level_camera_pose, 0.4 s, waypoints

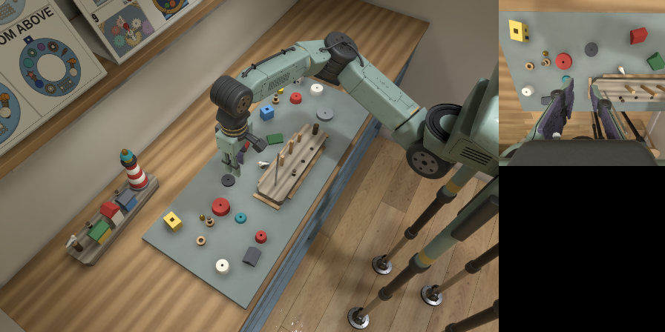R -38 781 553, 1 100 0, 55 -1 84, 28. Base. Camera 977, 0 82 57, 100 1 0
R491695388501600500555499584028 B500500500

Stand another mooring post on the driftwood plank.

R471715368500600500555500584028
